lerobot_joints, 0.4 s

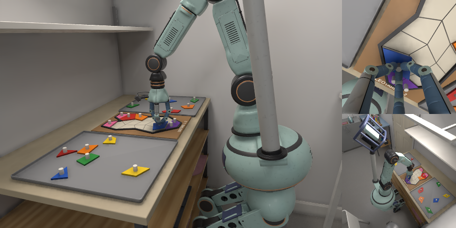R joints -2 2 131 1 36 84, 319 19 46, -1 2 -100, 13 -99 -2, 8, tips 0 -13 146, 10 6 145, -10 6 146. Torso joints 154. Base. Camera -13 917 404, 28 -90 -33, -96 -28 -4
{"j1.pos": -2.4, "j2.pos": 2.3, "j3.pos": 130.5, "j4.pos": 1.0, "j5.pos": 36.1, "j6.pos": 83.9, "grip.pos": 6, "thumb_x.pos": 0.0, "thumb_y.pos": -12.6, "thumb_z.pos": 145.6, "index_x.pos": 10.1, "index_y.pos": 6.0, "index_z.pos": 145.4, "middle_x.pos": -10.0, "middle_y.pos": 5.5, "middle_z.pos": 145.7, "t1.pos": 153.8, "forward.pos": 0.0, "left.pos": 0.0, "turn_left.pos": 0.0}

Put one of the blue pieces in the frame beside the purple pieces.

{"j1.pos": -3.1, "j2.pos": 3.5, "j3.pos": 130.2, "j4.pos": -0.5, "j5.pos": 35.5, "j6.pos": 86.2, "grip.pos": 0, "thumb_x.pos": 0.0, "thumb_y.pos": 1.4, "thumb_z.pos": 137.7, "index_x.pos": -6.1, "index_y.pos": -4.7, "index_z.pos": 134.3, "middle_x.pos": 8.8, "middle_y.pos": -5.4, "middle_z.pos": 132.9, "t1.pos": 153.8, "forward.pos": 0.1, "left.pos": -0.1, "turn_left.pos": 0.0}
